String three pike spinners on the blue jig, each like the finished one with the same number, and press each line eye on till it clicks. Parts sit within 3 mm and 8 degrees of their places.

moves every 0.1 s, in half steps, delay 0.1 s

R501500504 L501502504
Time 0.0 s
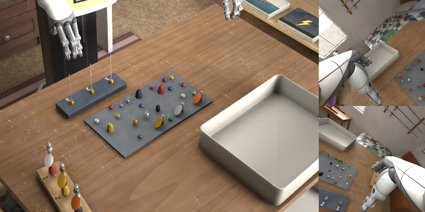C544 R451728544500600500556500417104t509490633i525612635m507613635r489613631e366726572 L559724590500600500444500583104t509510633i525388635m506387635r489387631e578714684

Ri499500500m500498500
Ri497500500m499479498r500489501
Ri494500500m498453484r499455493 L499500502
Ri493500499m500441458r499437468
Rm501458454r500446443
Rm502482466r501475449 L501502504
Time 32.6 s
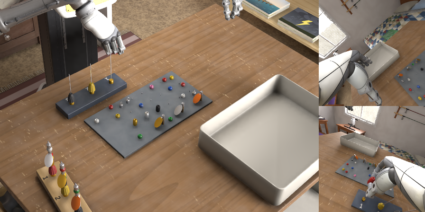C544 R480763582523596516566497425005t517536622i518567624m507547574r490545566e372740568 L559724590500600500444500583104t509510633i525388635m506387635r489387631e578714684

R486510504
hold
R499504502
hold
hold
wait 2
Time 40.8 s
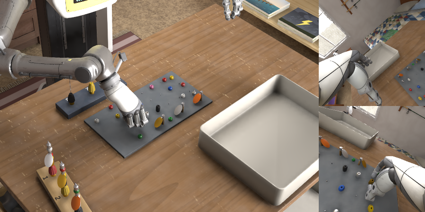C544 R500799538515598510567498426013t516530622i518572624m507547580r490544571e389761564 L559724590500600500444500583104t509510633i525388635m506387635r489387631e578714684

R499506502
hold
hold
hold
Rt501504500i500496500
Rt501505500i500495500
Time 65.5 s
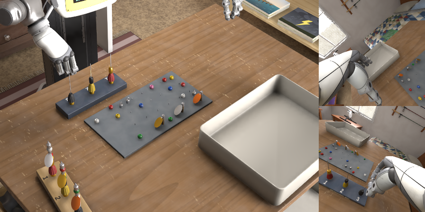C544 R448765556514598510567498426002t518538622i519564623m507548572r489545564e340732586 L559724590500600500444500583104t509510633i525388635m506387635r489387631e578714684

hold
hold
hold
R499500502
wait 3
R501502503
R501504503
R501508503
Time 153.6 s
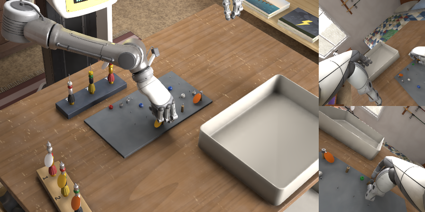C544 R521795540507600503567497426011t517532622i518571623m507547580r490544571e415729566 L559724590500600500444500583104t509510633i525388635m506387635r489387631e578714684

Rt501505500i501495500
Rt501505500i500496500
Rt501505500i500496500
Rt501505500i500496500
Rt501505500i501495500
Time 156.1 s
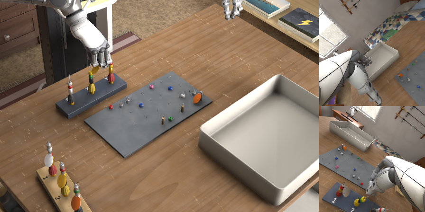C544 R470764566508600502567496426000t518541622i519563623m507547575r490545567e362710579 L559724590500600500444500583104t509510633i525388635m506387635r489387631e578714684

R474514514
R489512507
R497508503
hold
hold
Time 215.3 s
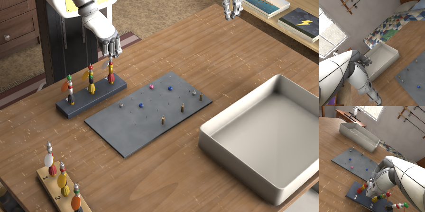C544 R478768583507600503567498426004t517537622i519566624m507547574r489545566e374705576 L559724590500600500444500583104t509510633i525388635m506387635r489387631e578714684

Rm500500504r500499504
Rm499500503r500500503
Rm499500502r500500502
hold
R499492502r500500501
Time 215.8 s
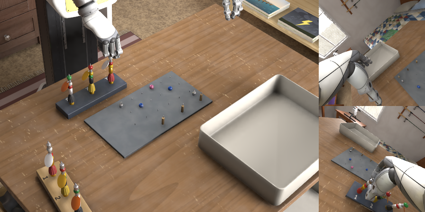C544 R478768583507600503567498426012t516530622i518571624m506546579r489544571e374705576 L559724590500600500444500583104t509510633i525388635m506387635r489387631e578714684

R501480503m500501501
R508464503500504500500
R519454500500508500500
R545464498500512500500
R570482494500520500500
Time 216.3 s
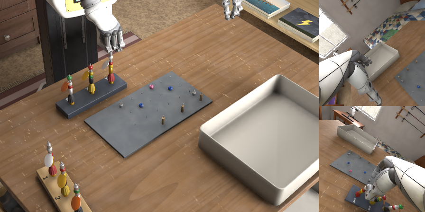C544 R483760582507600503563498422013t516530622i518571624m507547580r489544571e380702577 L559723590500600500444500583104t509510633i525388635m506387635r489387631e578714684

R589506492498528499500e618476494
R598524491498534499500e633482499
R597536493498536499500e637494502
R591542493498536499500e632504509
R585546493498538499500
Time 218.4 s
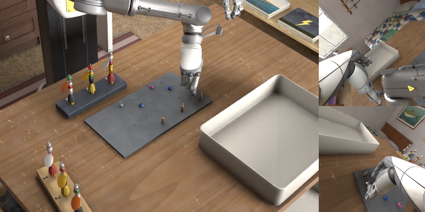C544 R547794575506600497486498401013t516530622i518571624m507547580r489544571e464722591 L559724590500600500444500583104t509510633i525388635m506387635r489387631e578714684

hold
R494500498
hold
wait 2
R498510499
R500518500
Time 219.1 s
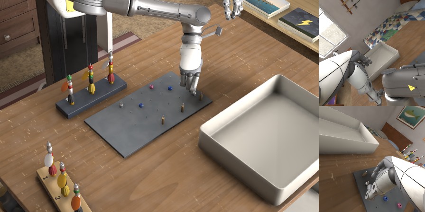C544 R547794575506600497486498401013t516530622i518571624m507547580r489544571e464722591 L559724590500600500444500583104t509510633i525388635m506387635r489387631e578714684

R500528500
R500532500
R497524501
R497512501
hold
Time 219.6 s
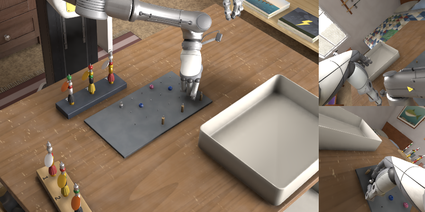C544 R547801574506600497486498401013t516530622i518571624m507547580r489544571e465725591 L560724590500600500444500583104t509510633i525388635m506387635r489387631e578714684

hold
hold
Rt501504500i501496500
Rt501505500i501494500
Rt501505500
Rt501505500i500494500
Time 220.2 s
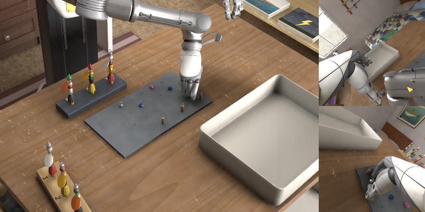C544 R547801574506600497486498401008t517533623i518568624m507547580r489544571e465726591 L559724590500600500444500583104t509510633i525388635m506387635r489387631e578714684

Rt501505500i500494500
Rt501505500i501494500
Rt500501500i500498499
Rt500503498i501496497m500500498r500500499
R497498501m500500497r500500497
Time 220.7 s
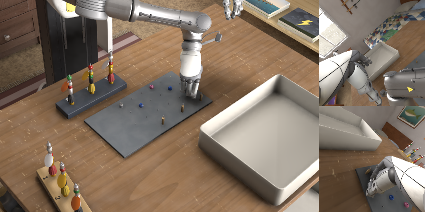C544 R547801574506600497486498401001t518538623i519563625m507547580r489544571e465726591 L559724590500600500444500583104t509510633i525388635m506387635r489387631e578714684

R496490501t501505498i501495498m500500496
R492472499500498500500i500496499m500500497r500500497
R487450500500496500500
R471434499500490500500m500500498r500501497
R446426497500482500500
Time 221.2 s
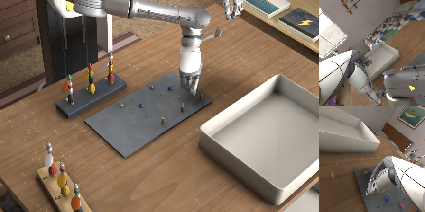C544 R546795574506600497487498401000t518538622i519562624m507547576r489544567e463722591 L559724590500600500444500583104t509510633i525388635m506387635r489387631e578714684

R425426496500476500500
R413434496500472500500
R406444496502470501500
R403450494502468501500
R401456494502468501500
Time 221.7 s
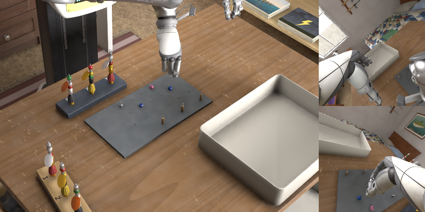C544 R525775573508600498513497401000t518538622i519562624m507547574r489545565e432704579 L559724590500600500444500583104t509510633i525388635m506387635r489387631e578714684

R396460494501466503500
R396464494501466503500
R394468494502466501500
R394474494502466501500
R394478494500468500500e360506507
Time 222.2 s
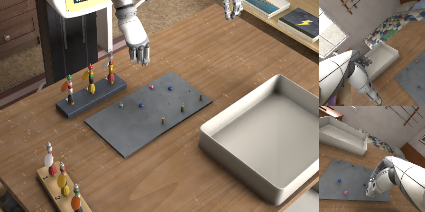C544 R500766572508600500540497408000t518538622i519562624m507547574r489545565e402701574 L559724590500600500444500583104t509510633i525388635m506387635r489387631e578714684

R393482493500470500500e363510519
R392486495501472503500
R400496496501476503500
R413506496502482501500
R436516497502488501500
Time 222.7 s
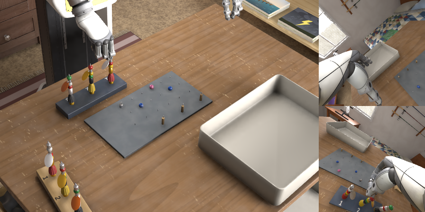C544 R472761570507600501563497422000t518538622i519562624m507547574r489545565e366705580 L559724590500600500444500583104t509510633i525388635m506387635r489387631e578714684

R463524498
R485524501
R497514503
R501504503
hold
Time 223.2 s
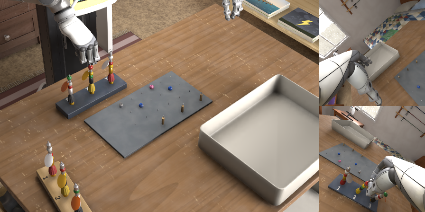C544 R463765569507600503567497426000t518538622i519562624m507547574r489545565e355710583 L559724590500600500444500583104t509510633i525388635m506387635r489387631e578714684

hold
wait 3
R501502504
R503502505
hold
hold
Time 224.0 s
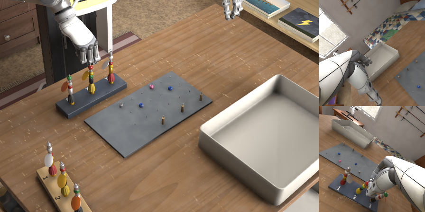C544 R463766569507600503567497426000t518538622i519562624m507547574r489545565e355709583 L559724590500600500444500583104t509510633i525388635m506387635r489387631e578714684

R501500503
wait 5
R499504502t500504500i501495498m500500499
R501506503
R501508503
R499508502
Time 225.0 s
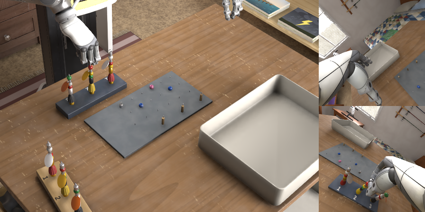C544 R463766569507600503567497426000t518538623i519562624m507547574r489545565e356710583 L559724590500600500444500583104t509510633i525388635m506387635r489387631e578714684

R499508504
R499508504
R501508503
R501508503
R499506502
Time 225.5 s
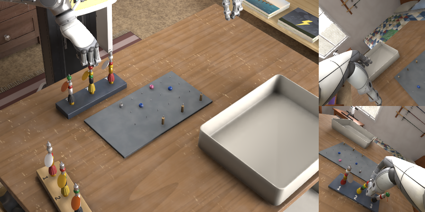C544 R463768569507600503567497426000t518538623i519562624m507547573r489545565e356710582 L559724590500600500444500583104t509510633i525388635m506387635r489387631e578714684

R499504504
hold
hold
Rt500503499i500497499
Rt500501500i500499500
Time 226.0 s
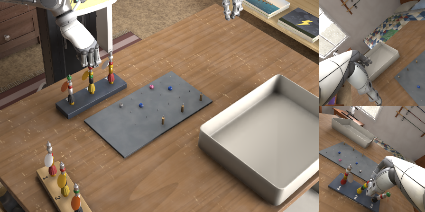C544 R463769569507600503567498426000t518539623i519563624m507547573r489545565e356710582 L559724590500600500444500583104t509510633i525388635m506387635r489387631e578714684

Rt500499500i500501500
hold
Rt500499500
Rt500498500i500501500
Rt500497500i500503500
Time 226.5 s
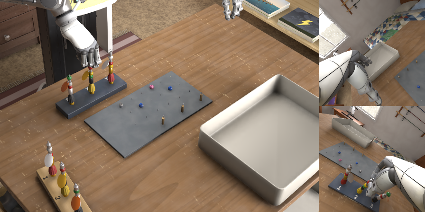C544 R463769569507600503567498426003t517537623i519565625m507547573r489545565e356710582 L559724590500600500444500583104t509510633i525388635m506387635r489387631e578714684

Rt499494499i499507499m500500502r500499502
Rt499494499m500500504r500499504
Rm500500505r500499505
Ri500501500m500500504
Rr500500502
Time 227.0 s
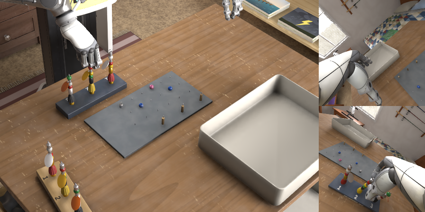C544 R463769569507600503567498426013t516530622i518572624m507547579r489544570e356710582 L559724590500600500444500583104t509510633i525388635m506387635r489387631e578714684

R499500502i500499500m500500502
R499492502
R501480503
R506462500500498500500
R516450495503496499500
R534456486503492499500e528484493
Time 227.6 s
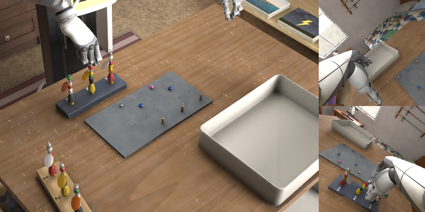C544 R464764569507600503567497426013t516530622i518571624m507547580r489544571e356709583 L559724590500600500444500583104t509510633i525388635m506387635r489387631e578714684

R550472477503490497500
R562500468504486495500
R567528466506482496500
R562560468506478494500
R553584474507478492500
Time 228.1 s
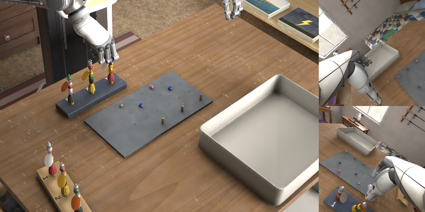C544 R477760562508599508575499434013t516530622i518571624m507547580r489544571e366710577 L559724590500600500444500583104t509510633i525388635m506387635r489387631e578715684

R538598481507478492500e532556469
R525602487506478494500e524556474
R515598492504484495500
R508588496502488494500
R504566501
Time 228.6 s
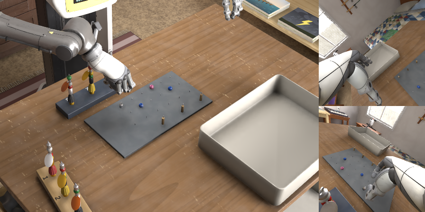C544 R488786557511598517587499451013t516530622i518571624m507547580r489544571e375727569 L559724590500600500444500583104t509510633i525388635m506387635r489387631e578715684

R501546504501498498500
R499524504
R499510502
hold
hold
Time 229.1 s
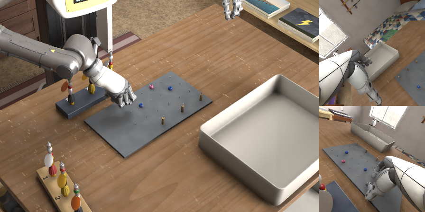C544 R488794556512598517588498453013t516530622i518571624m507547580r489544571e375730568 L559724590500600500444500583104t509510633i525388635m506387635r489387631e578714684

R501510504
R500520506
R500528506
R501532504
R501524504
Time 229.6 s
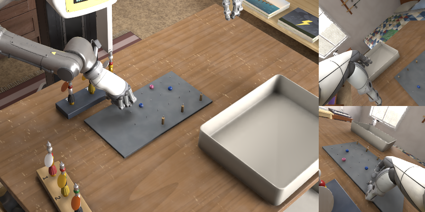C544 R488798557512598517588498453013t516530622i518571624m507547580r489544571e375731568 L559724590500600500444500583104t509510633i525388635m506387635r489387631e578715684

R501514503
hold
hold
Rt500501500
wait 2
Rt500503500i500496500
Rt501504500i501495500
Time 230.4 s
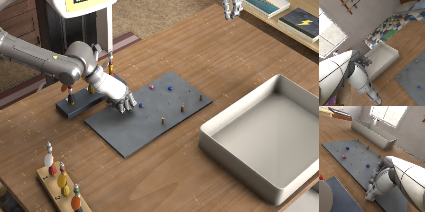C544 R488801557512598517588498453012t516531622i518571624m507547580r489544571e376733567 L559724590500600500444500583104t509510633i525388635m506387635r489387631e578715684

Rt501504500
Rt501504500i501495500
R499502504t501504500i500495500
Rt501504500i500495500
Rt501504500i500495500
